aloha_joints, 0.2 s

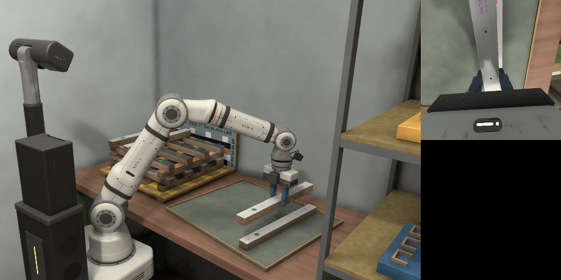R joints 51 26 84 0 70 -39, 419 -445 110, -1 0 -100, -21 -98 0, 34. Torso joints 313. Base. Camera -692 -918 694, 79 54 -30, 57 -82 2
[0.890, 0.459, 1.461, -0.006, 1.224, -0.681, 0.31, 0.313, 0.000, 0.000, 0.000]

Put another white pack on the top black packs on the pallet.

[0.810, 0.371, 1.551, 0.000, 1.229, -0.621, 0.01, 0.313, 0.000, 0.000, 0.000]
